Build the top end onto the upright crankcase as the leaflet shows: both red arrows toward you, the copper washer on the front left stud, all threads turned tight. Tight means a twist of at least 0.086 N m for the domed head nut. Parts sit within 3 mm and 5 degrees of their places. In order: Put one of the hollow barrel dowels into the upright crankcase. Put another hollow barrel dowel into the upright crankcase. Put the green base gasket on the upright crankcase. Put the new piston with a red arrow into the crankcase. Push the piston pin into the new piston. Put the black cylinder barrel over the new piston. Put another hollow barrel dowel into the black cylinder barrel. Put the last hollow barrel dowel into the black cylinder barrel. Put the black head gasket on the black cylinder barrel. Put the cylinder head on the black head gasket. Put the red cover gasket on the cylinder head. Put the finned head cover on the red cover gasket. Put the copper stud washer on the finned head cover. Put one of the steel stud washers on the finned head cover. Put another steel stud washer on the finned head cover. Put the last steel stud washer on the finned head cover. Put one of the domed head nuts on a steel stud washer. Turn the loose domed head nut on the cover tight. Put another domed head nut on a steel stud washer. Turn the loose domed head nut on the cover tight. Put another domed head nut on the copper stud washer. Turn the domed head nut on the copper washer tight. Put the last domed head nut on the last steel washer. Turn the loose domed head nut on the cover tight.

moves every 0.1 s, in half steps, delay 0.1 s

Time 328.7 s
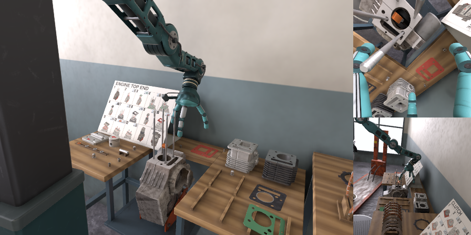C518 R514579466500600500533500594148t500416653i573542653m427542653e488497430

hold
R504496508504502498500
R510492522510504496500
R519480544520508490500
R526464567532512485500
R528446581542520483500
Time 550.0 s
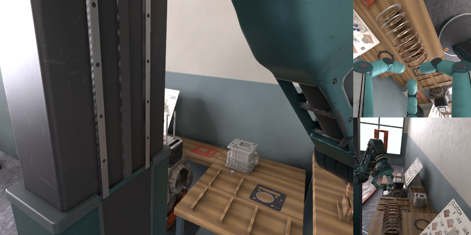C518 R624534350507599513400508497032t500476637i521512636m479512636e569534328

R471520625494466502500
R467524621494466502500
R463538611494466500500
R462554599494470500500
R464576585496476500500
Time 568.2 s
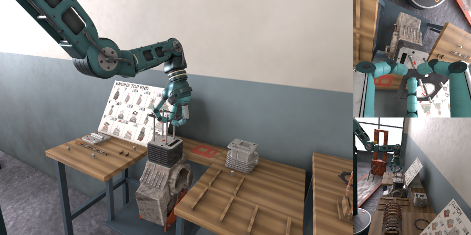C518 R497566436480597514426476563022t500482635i517510636m483510636e454509389

R500508500
R502510500i496498498
R502508500m504498498
R500508500
Ri496498497
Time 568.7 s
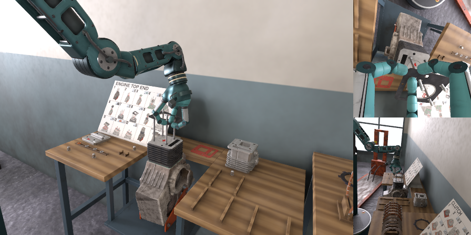C518 R497568436480597514426476562021t500482635i517510636m483510636e454509388

hold
hold
R498506500502500496500
R498514500502500494500
R498524500504500490500
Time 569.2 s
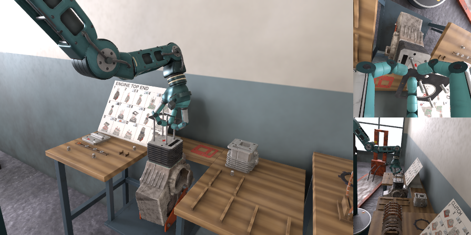C518 R497570436481597514425477562021t500482635i517510636m483510636e453510388

R500532500504498488500
R498542500504498490500
R500546500
R500550500502500498500
R500548500
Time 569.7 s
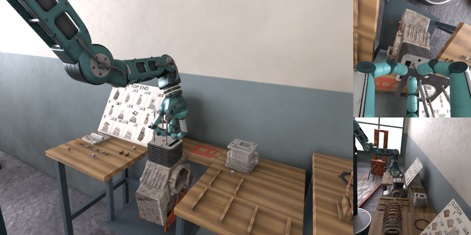C518 R497579436488598516423480561021t500482635i517510636m483510636e450513386

R500542500
R500532500
R500520500
R500510500
R500504502
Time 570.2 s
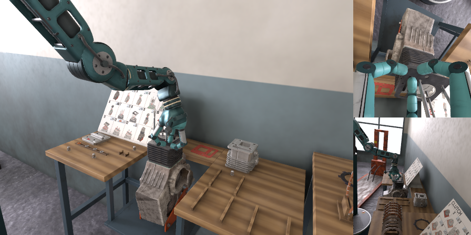C518 R497588436488598517423480561021t500482635i517510636m483510636e451512387

R500504502
hold
R496502500
Ri497498499
R498502498t500499500i498499499m503498498
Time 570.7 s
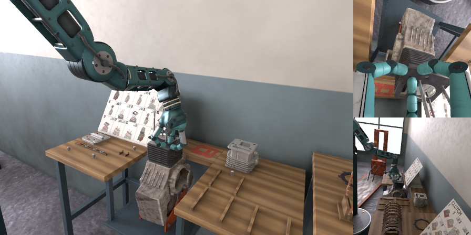C518 R497589436488598517423480561022t500482635i517510636m483510636e451511387

Ri497498499
R502502498t500500499i497498498
R504502500m504498498
Rt500501500
R502502502m504498497
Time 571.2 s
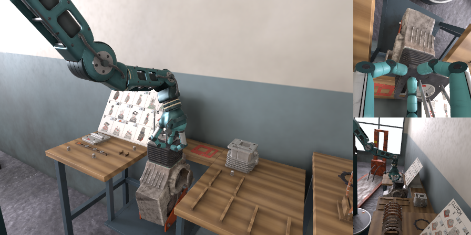C518 R497589436488598517423480561022t500482634i517510636m483510636e451511387

R498502504
R496502502
hold
R496502498m503498498
R498502498
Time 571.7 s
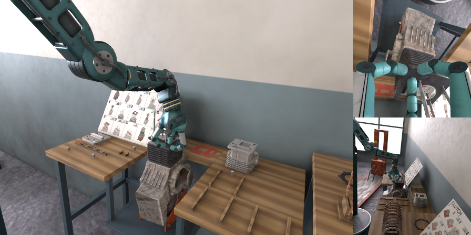C518 R497590437488598517423480561022t500482635i517510636m483510636e451511388

R500504498
R502504498
Rt500501499i496498498m505497498
R502502502t500501500m504498499
hold
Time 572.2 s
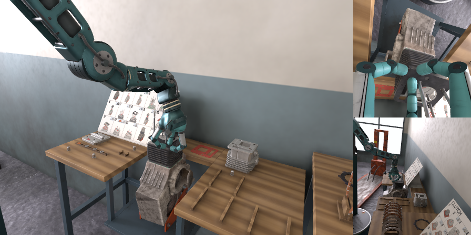C518 R497590436488598517423480561020t500482635i516509635m484509635e451511387

Rm503498499
hold
Rm504498498
Rm503498499
Ri499499500m501499500
Rt500499500i501500500m499500500
Rt500498500i501501500m499501500
Rt500497500i502501500m498501500
Rt500497500i503502500m497502500
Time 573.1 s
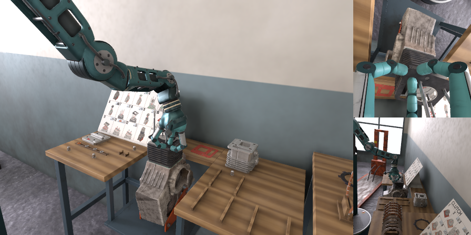C518 R497590436488598517423480561021t500482635i516509635m484509635e451511388

Rt500494501i504502500m496502500
Rt500493502i504502501m496502501
Rt500493503
Rt500498501
hold
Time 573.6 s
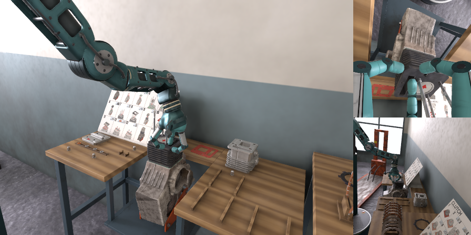C518 R497591436488598517423480561033t500474636i521512636m479512636e451511388

hold
Rt500501500
R502500498
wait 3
R500494500
R500486500
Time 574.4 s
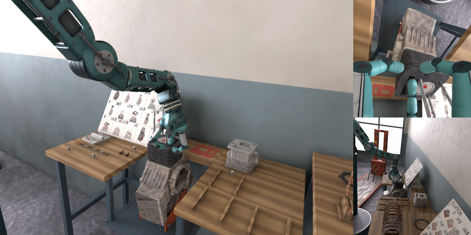C518 R497591436488598517423480561033t500475636i521512636m479512636e452511388

R500472496
R502460490
R507450478
R509448468
R507456470
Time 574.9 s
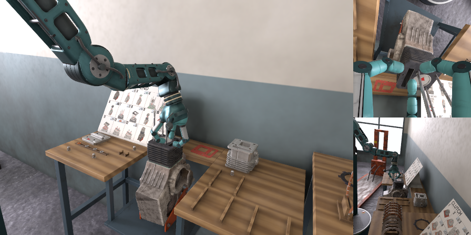C518 R498583434488598517423480561033t500475636i521512636m479512636e450514384

R505470476
R502484486
hold
hold
hold
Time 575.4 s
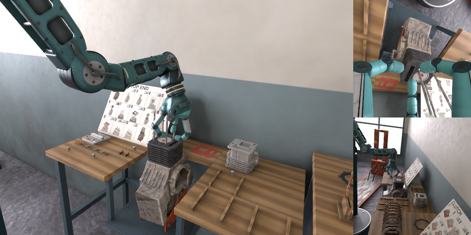C518 R499576429488598517423480561033t500475636i521512636m479512636e449516380

hold
R512502490498500498500t500498500i503502500m497501500
R525504477498498498500t500492501i508504501m493504501
R543506455498496498500t500489506i512507509m488507509
R559510437496492496500t500486514i511506513m489506513
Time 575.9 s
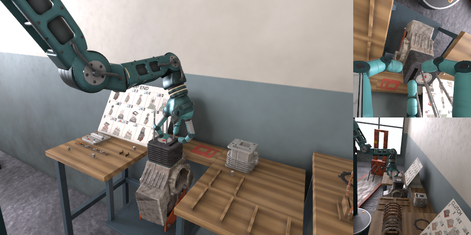C518 R502576426489598516423481560043t500470637i526515637m474515637e450516380

R572514416494492494500t500484513i515509513m485509513
R576514404492492494500t500483509i516509508m484509508
R576514396492490494500t500482503i516509503m483510503
R572514394492490494500t500482501i516509501m484509501
R566514392494490492500t500481499i516509500m484509500
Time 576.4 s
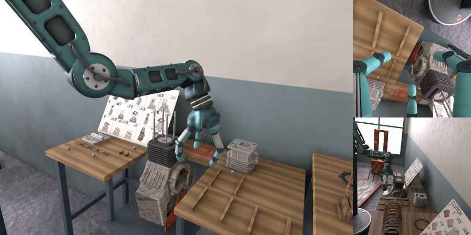C518 R521580402492599509417488555098t500443653i549528653m450529653e456517372

R562514391494490492500t500483500i514508500m486508500
R557514387492490492500
R551512387492490492500
R544512393494492492500
R534512405494492494500
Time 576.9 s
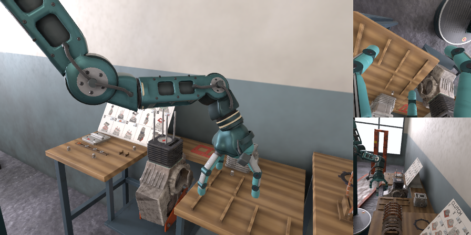C518 R537583373497600503412496547135t500423653i565538653m434538653e460517361

R524508429496494494500
R515502456496496496500
R506502480
R502500494
hold
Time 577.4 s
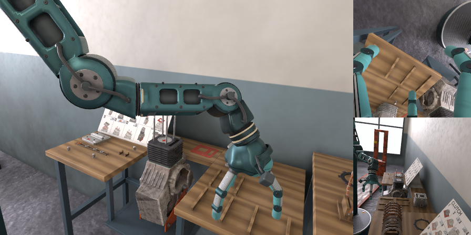C518 R542585360500600500410500544136t500423653i565538653m434538653e462517355

hold
B502500503
B509500511
B519500525
R504502502 B530501539
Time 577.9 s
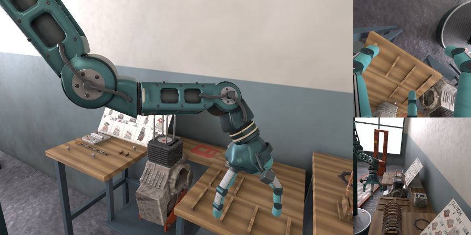C518 R543584362500600500409500542136t500423653i565538653m434538653e463517355

B540502552
R506506504 B548503561
R504504504 B554503568
B559504573
B562504578
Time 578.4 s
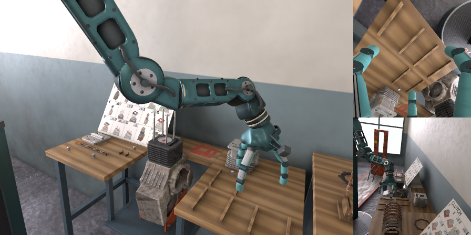C518 R561585392500600500403500523136t500423653i565538653m434538653e481517367

B563505580
B562505578
R500502504 B559504574
R498500502 B554504568
B548503561
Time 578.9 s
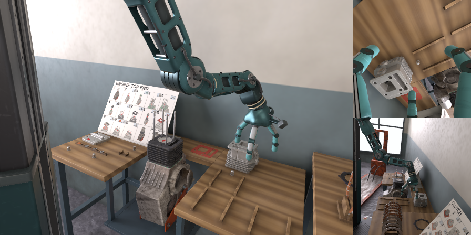C518 R574585438500600500400500495136t500423653i565538653m434538653e505517392

B541503551
B532502539
R498498496 B522501527
B511501512
R500496494
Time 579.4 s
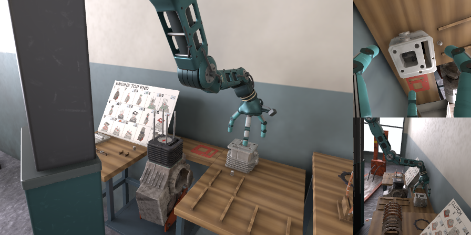C518 R576585464500600500402500480136t500423653i565538653m434538653e515517410

hold
hold
hold
hold
hold
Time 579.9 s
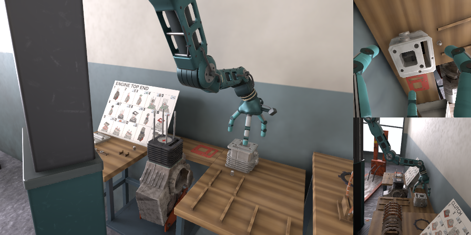C518 R575584463500600500402500480136t500423653i565538653m434538653e516517410

hold
hold
B500500500
hold
hold
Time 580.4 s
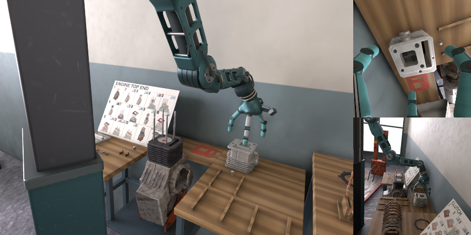C518 R575585463500600500402500479136t500423653i565538653m434538653e516517410

hold
R502500500
hold
hold
hold
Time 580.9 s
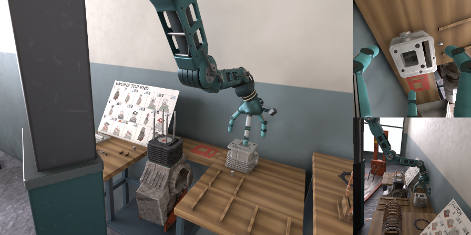C518 R576585463500600500402500479136t500423653i565538653m434538653e516517410

hold
R500510502
R500522502
R502536502
R502544500
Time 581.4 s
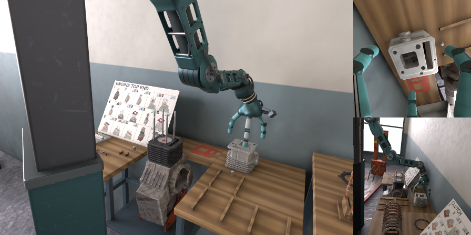C518 R576588464500600500402500479136t500423653i565538653m434538653e516517411

R500544502
R500536502
R500524500
R500514500
R500508500
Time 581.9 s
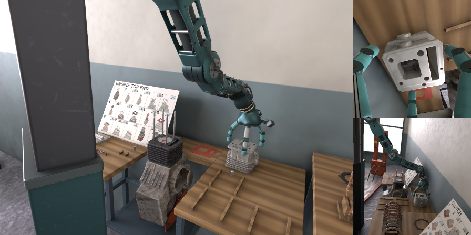C518 R576597464500600500402500479136t500423653i565538653m434538653e519514414

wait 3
Rt500505500i497498500m504498500
hold
Ri497498500
Rt500502500i497498500m504498500
Rt500502500i497498500
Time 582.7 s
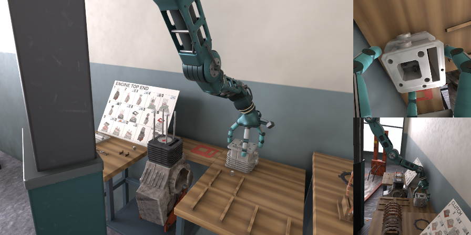C518 R576597464500600500402500479126t500428653i562536653m438536653e519514414

Ri497498500m504498500
Rt500503500i501500500m504498500
Rm504498500
Rt500503500m504498500
Rt500503500m504498500
Rt500503500m504498500
Rt500505500i492495501m508495500
Rt500520500i472484500m527485498
Rt500535497i455474494m543475490
Rt500539495i451472491m548472487
Rm547473487
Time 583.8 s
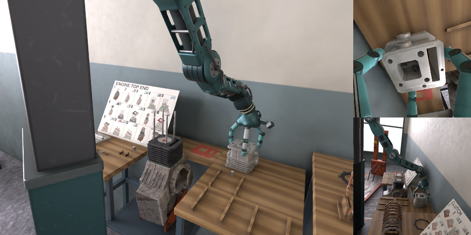C518 R576598464500600500402500479113t500435653i558534653m447530653e519514414

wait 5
R500498500
R500496500
R500492500
R500488500m546472487
R500484500t500539495i453472491m546472487
R500480500i453472491m546472487
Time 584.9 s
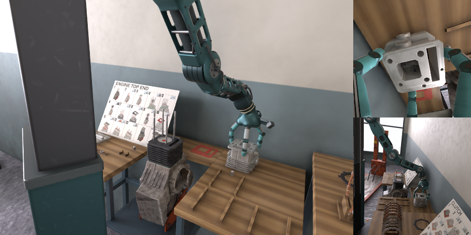C518 R576597464500600500402500479113t500435653i558534653m447530653e519514414

R500478502i453472491m546472487
Ri453472491m546472487
Ri453472491m545471487
R502482500i453472491m545471487
Ri453471491m545471487
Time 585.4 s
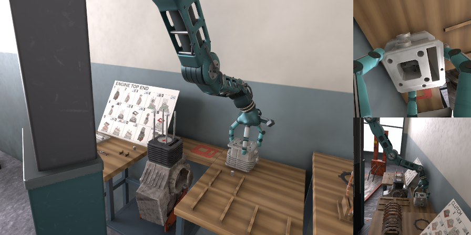C518 R576596464500600500402500479113t500435653i558534653m447530653e518515413

Ri453471491m545471487
R498490498i453471491m545471487
R498482500i453471491m545471487
R498472500i453471491m545471487
R498458500i453471491m545471487
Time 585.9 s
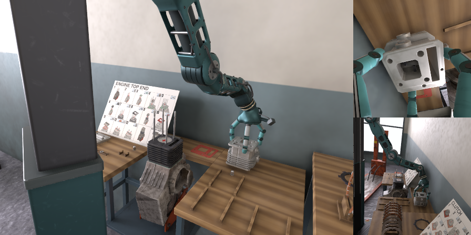C518 R576594464500600500402500479113t500435653i558534653m447530653e518515412

R498450498i453471491m545471487
R500454498i453471491m545470487
R500464498i453471491m545470487
R500476500i453471491m545470487
R498486500i454471491m545470487
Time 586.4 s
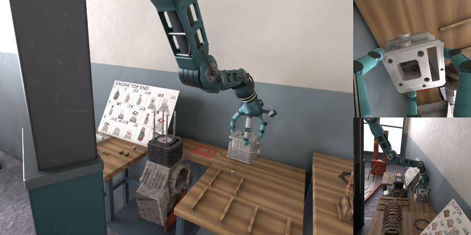C518 R576586464500600500402500479113t500435653i558534653m447530653e516517410

Ri454471491m545470487
Ri454471491m545470487
R498490498500502500500i454471491m544470487
R498490494500506500500i454471491m544470487
R498490492500512502500i454471491m544470487
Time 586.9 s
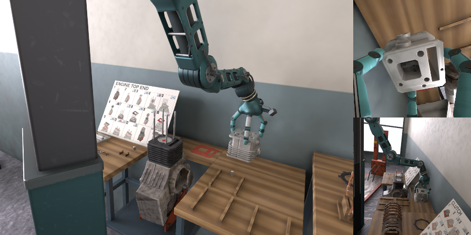C518 R576585464500600500402500480113t500435653i558534653m447530653e516517410

R498488484500524502500i454471491m544469487
R496486478500534502500i454470491m544469487
R493484470500546502500i454470491m544469487
R491484466500556502500i454470491m544469487
R491482462500562500500i454470491m544469487
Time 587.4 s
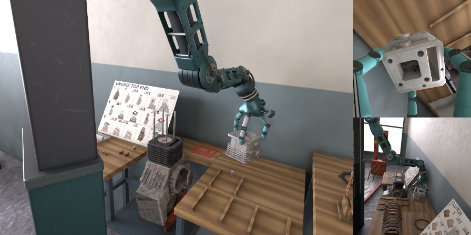C518 R575584459498600500401498510113t500435653i558534653m447530653e516517410

R489482462500564500500i454470491m544469487
R485482464498566500500i454470491m544469487
R481480468500566500500i454470491m544469487
R477480475502566500500i454470491m544469487
R476482479502566498500i454470491m544469487
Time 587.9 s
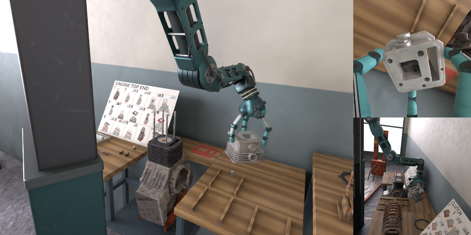C518 R571582450499600502423498564113t500435653i558534653m447530653e515517410

R478482485504564498500i455470491m544468487
R480482492508564496500i455470491m544468486
R482486502512562496500t500540495i455470492m544468487
R484488512516560496500i455470492m543468487
R491488524522558494500i455470492m543468487
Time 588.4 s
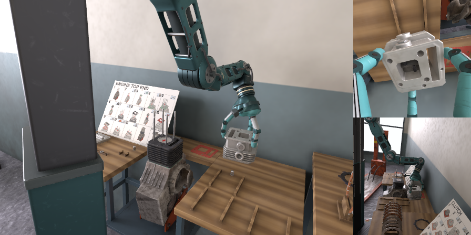C518 R566580448505600508471494595113t500435653i558534653m447530653e515517410

R497488532526558491500i455470492m543468487
R497488538528558493500i455470492m543468487
R497488542530558495500i455470492m543468487
R495486542530560497500i455470492m543468487
R491486538528560501500i456470492m543468487
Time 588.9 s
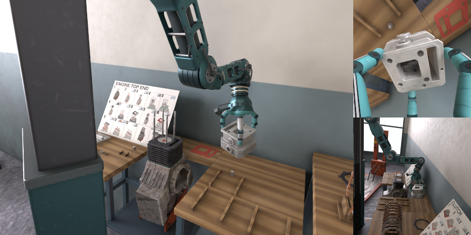C518 R566579458519595524522472593113t500435653i558534653m447530653e516517410

R487484534526560505500i456470492m543468487
R481484532524560509500i456470492m543468487
R477484527520562514500i456470492m543468487
R472484521516562518500t500539495i456470492m543468487
R470482515512560522500i456470492m543468487
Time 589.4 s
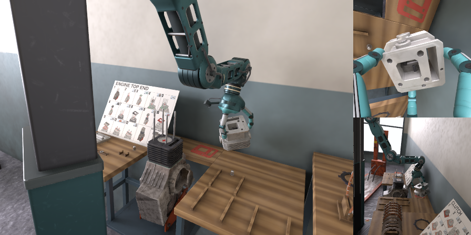C518 R562577467526592529569461561113t500434653i558534653m447530653e516517410

R466482511509560524500t500540495i456470492m543468487
R462482505503560526500i457470492m543468487
R460482501499558526500i457470492m543468487
R460480499497558526500i457470492m543467487
R462478497495558524500i457470492m543467487
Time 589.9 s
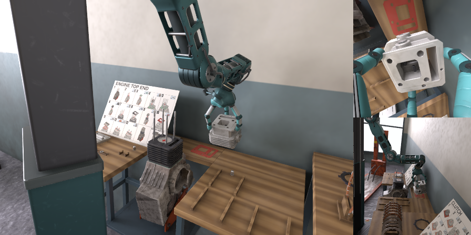C518 R552575470518597519597479513113t500435653i558534653m447530653e516517411

R466478495491558524500i457470492m543467487
R470476495489558522500i457470492m543467487
R476476499488560516500i457470492m543467487
R480474504490562512500i457470492m543467486
R484472510492564508500t500541494i457470492m543467486
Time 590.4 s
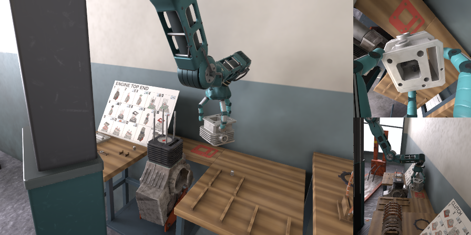C518 R545571469505600502592496461113t500435653i558534653m447530653e515517410

R488468514496564504500i457470493m542467487
R488464518498564502500t500540495i458470493m542467487
R490462518500564500500i458470492m542467486
R490460516500566500500i458470493m542467487
R492456512500566500500i458470493m542467487
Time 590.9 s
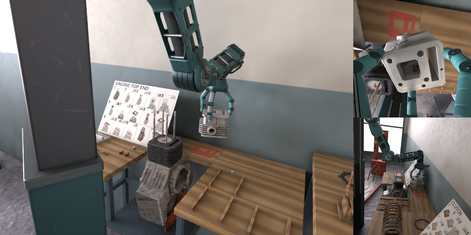C518 R542565473501600498556497417113t500435653i558534653m447530653e512519409

R488452508502564500500t500541495i458470493m542467487
R482448502502560498500i458470493m542467487
R470442499502552498500i458470493m542467487
R460436495504540500500t500540495i458470493m542467487
R448430489504526500500i458470493m542467487
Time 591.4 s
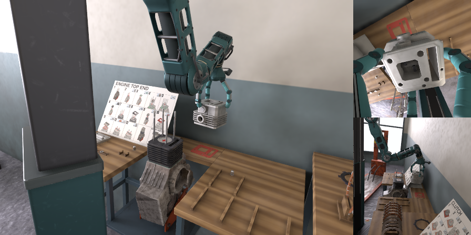C518 R537554475500600498506498400113t500435653i558534653m447530653e506522407

R436430481502512500500i458470493m542467487
R425432476500498500500t500541495i459470493m542467487
R421434470500488500500i459470493m542466487
R417442464500484500500i459470493m542466487
R417450458500480500500i459470493m542466487
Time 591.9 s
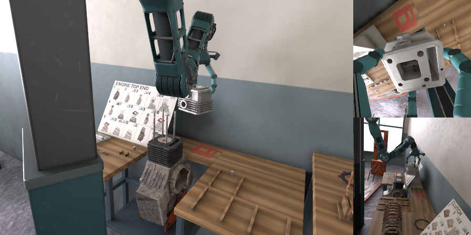C518 R519539470501600500502500400113t500435653i559534653m447530653e500523405

R415460452500478502500t500540495i459470493m542466487
R417470448500478502500i459470493m542466487
R427482450498480500500t500541495i459470493m542466487
R439494453498482500500i459470493m542466487
R455500461500486500500i459470493m542466487
